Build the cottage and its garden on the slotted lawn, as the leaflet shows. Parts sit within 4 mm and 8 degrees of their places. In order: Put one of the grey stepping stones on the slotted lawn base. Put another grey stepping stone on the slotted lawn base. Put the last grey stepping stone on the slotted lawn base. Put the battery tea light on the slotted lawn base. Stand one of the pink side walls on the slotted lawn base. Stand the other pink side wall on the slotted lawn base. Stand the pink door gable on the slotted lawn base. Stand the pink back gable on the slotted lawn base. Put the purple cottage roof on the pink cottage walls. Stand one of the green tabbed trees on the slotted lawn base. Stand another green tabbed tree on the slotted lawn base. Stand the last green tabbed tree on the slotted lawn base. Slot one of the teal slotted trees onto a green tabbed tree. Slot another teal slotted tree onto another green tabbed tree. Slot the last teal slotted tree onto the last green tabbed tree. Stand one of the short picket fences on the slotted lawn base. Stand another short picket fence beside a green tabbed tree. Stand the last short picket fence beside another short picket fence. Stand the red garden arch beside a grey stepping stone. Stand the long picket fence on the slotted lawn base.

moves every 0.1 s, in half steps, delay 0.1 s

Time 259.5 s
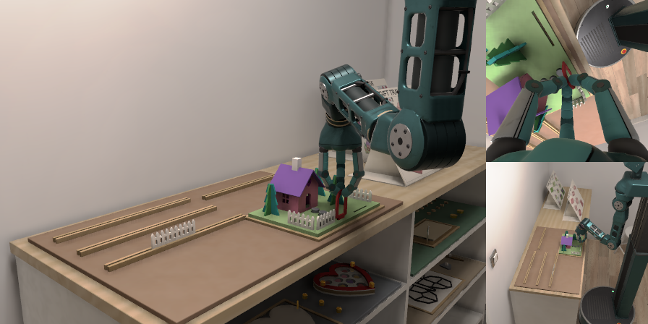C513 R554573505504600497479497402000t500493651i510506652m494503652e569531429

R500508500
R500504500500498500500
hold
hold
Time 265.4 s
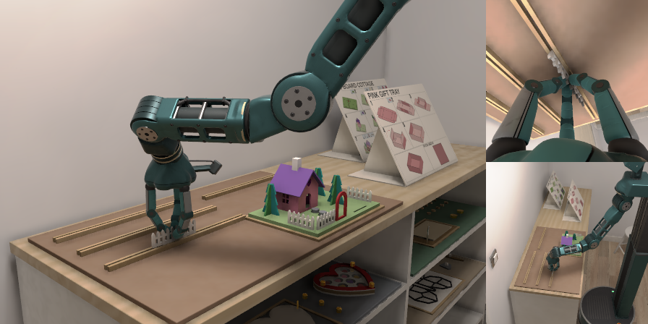C513 R465584477500600500479500402001t500493651i510506653m494504652e525517442

R514442507i477487485
R538432518
R562430528
R582440536501500497500
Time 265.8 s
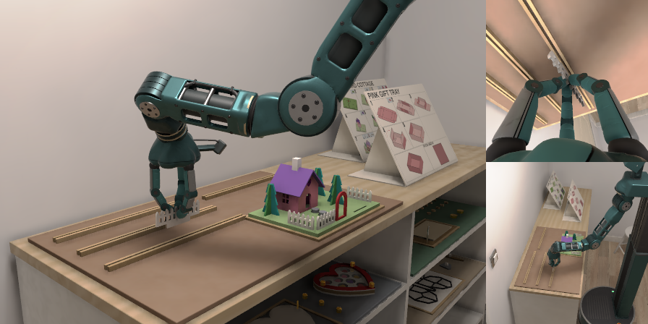C513 R468574478500600500479500402000t500493651i510506653m494503652e529520442

R593452541
R597464543502500496500
R600472544
R600480544502500496500
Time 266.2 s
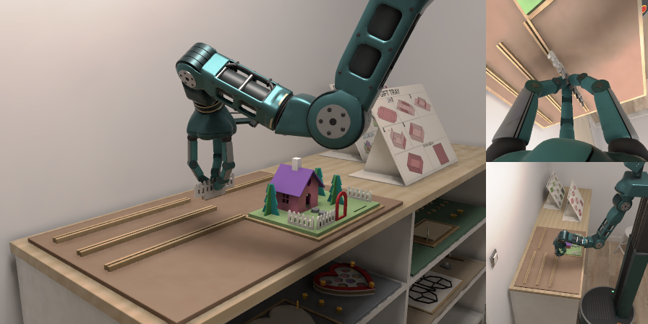C513 R488562486501600501479501402000t500493651i510506653m494503652e541525443

R601486546
R601490546502500496500
R602492544
R601496546502500496500
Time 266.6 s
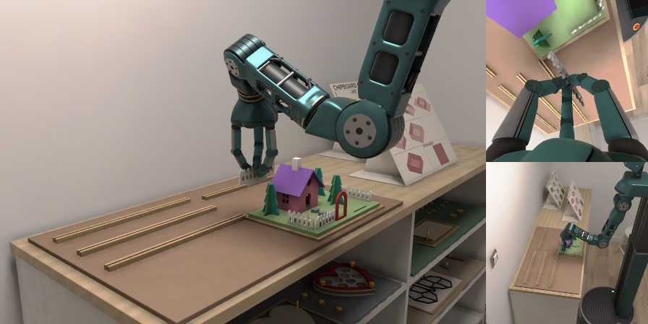C513 R510558496503600502479502402000t500493651i510506653m494503652e553528442

R601500546
R602502544502500496500
R601504543
R600510544502500496500
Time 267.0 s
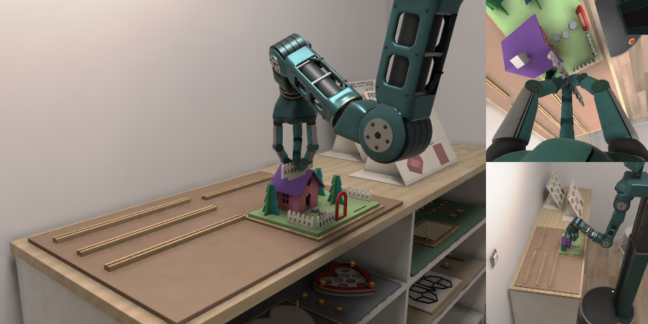C513 R532558505504600502479503402000t500493651i510506653m494503652e562530439

R600514544
R600518544502500496500
R597524543
R583534538502500496500
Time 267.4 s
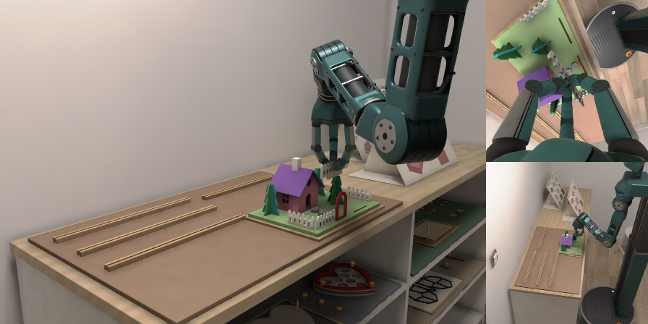C513 R551560513506600503480504402000t500493651i510506653m494503652e566530438

R566540530
R537552516
R515560504
R503556501
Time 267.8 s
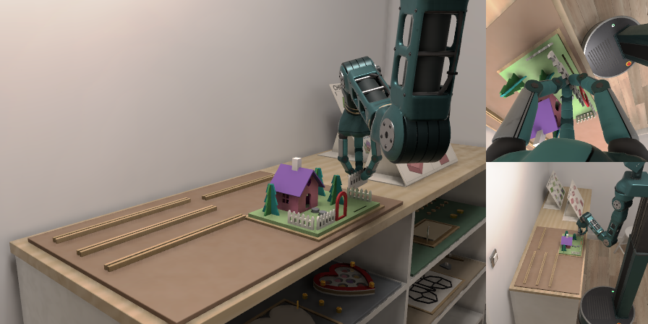C513 R568569521507600504480505402000t500493651i510506653m494503652e568530438

R500542500
R500526500
R500514500
R500508500
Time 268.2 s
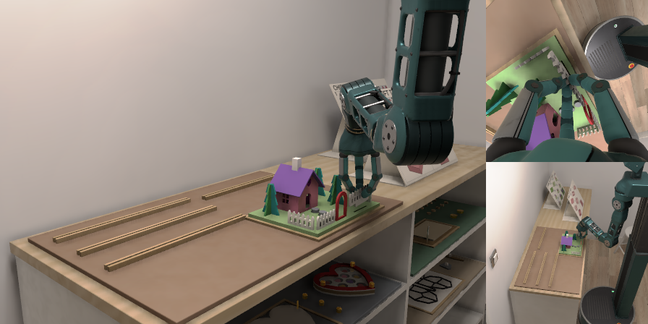C513 R568579521508600504480505402000t500493651i510506653m494503652e568531436

hold
hold
R497500499
hold
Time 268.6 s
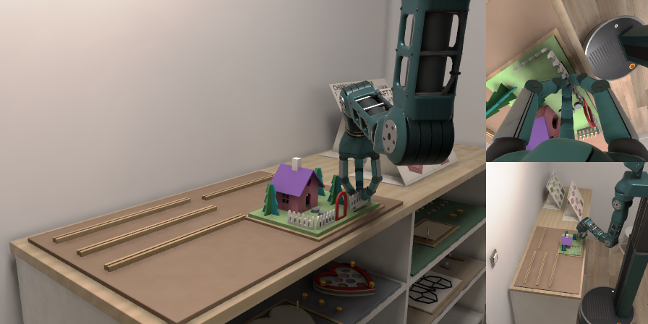C513 R568580521508600504480506402000t500493651i510506653m494503652e568531436

R500500500
hold
R500502500499502498500
R499506498
R497508499
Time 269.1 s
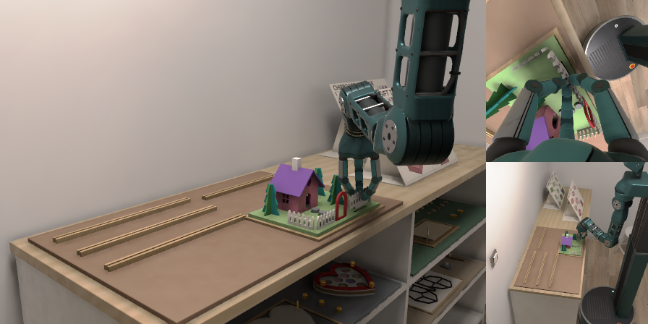C513 R568580521508600504479505402000t500493651i510506653m494503652e568531436

R499508498
R499506498
R499506498
R499506498497500502500
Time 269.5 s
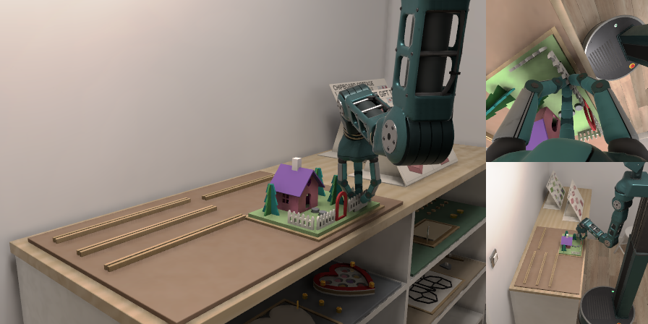C513 R568582520509600503479505402000t500493651i510506653m494503652e568531436

R500506500495500503500
R501508502493500504500
R501508502493500504500
R501508502493500504500
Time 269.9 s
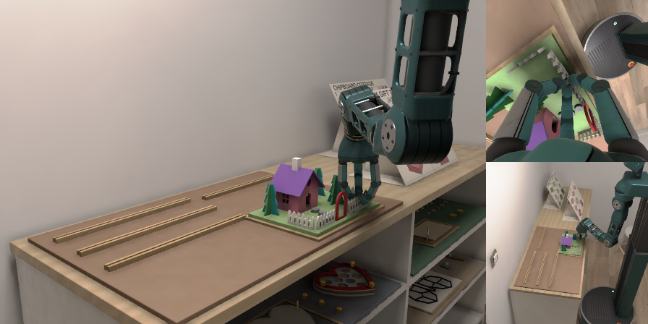C513 R568583520506600501479502402000t500493651i510506653m494503652e568531437

R501508502496500505500
hold
hold
Rt500514492
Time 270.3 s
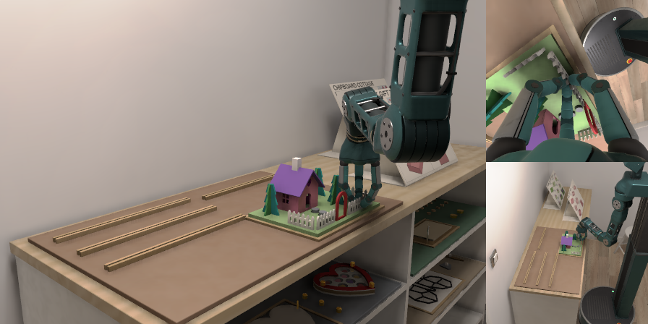C513 R568584521503600498479498402000t500493651i510506653m494503652e568530439

R500500500t500508495i484491489m512493491
Rt500497499i496498496m500500497
Rt500489501i505503499m491505500
Rt500489502i506503500m490506501
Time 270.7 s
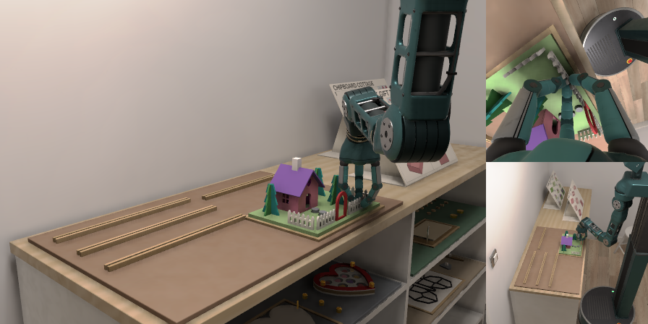C513 R568584521503600498479498402003t500491650i511506652m493504651e568530439

Rt500490502i506503500m490506502
Rt500497500i503502500m495503501
R500494500i501500500m499500500
R500484500t500501500
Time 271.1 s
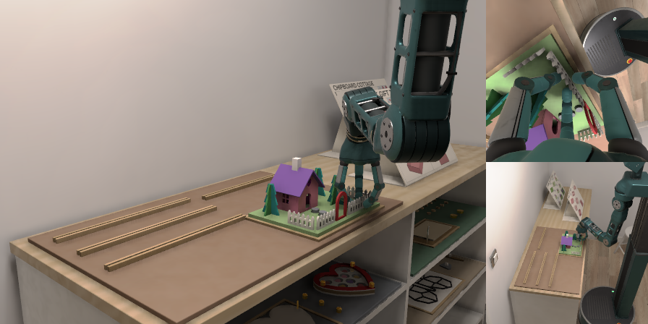C513 R568584521503600498479498402022t500480652i516509652m483510652e568530439

R500472500
R500454500
R500436500
R500420500
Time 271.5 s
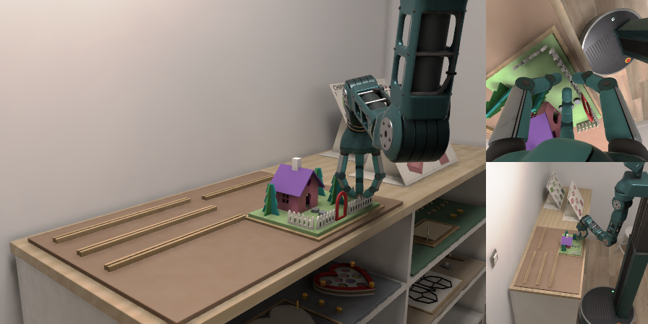C513 R568576521503600498479499402021t500481652i516509652m483510652e568530440

R501416502t500495500i504502500m496502500
R499424503t500489500i509505500m491505500
R500442500497500499500t500485500i513508500m487508500
R500460500t500483500i515509500m485509500
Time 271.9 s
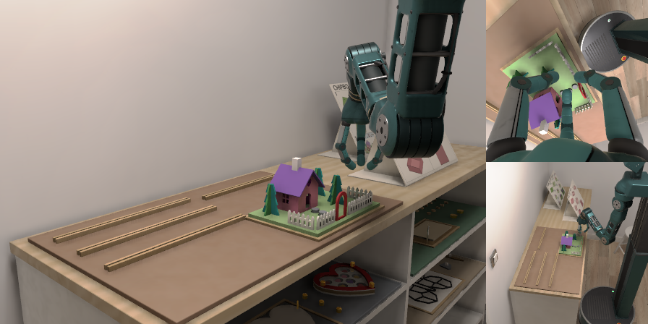C513 R568560521503600498479499402034t500474652i522513652m478513652e568530444

R500476500t500483500i516509500m484509500
Rt500483500i516509500m484509500
Rt500483500i516509500m484509500
Rt500483500i516509500m484509500
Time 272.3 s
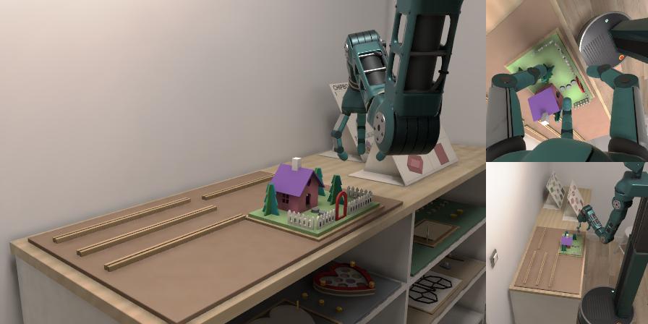C513 R568556521504600497479498402078t500452653i541524652m459524652e568529447

Rt500483500i516509500m484509500
Rt500482500i516509500m484509500
Rt500485500i516509500m484509500
Rt500485500i515509500m485508500
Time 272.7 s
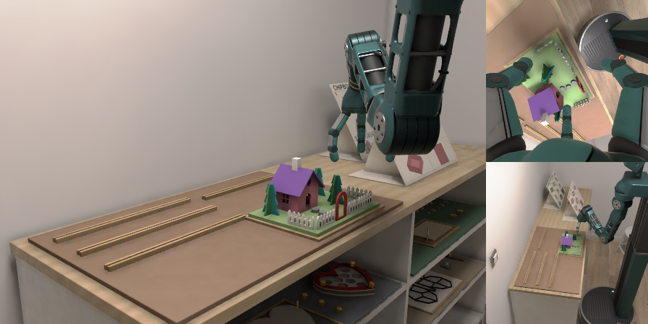C513 R568556521504600497479498402125t500429653i561535653m439535653e568529447

hold
Rt500494500
hold
hold
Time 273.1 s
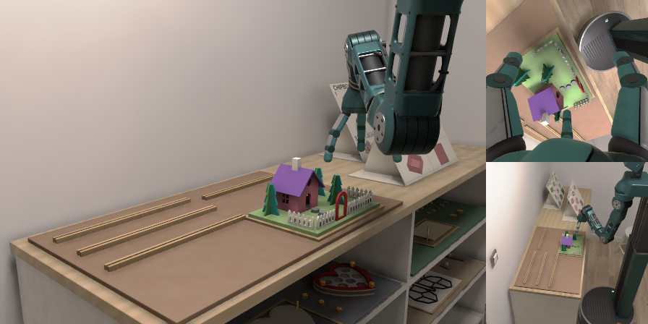C513 R568556521504600497479498402148t500416653i574542653m427542653e568529447

hold
hold
hold
hold
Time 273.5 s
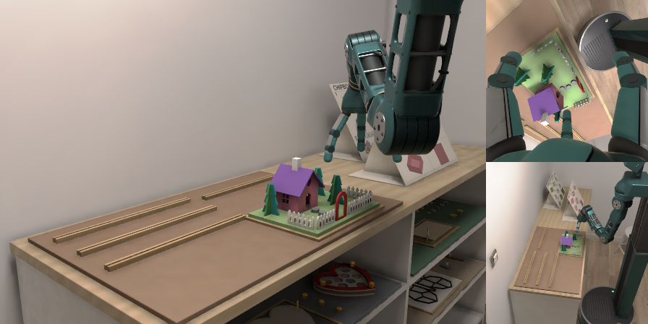C513 R568556521504600497479498402148t500415653i574542653m427542653e568529447

hold
hold
hold
hold
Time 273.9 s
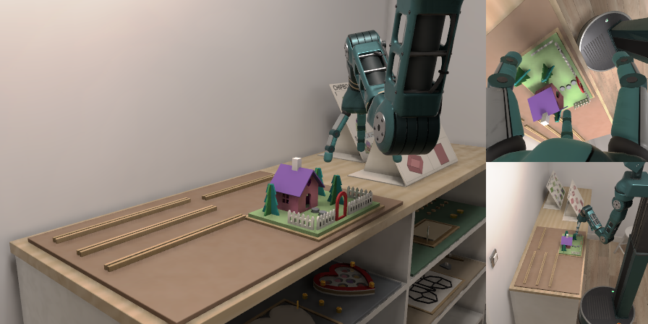C513 R568556521504600497479498402148t500415653i574542653m427542653e568529447

done
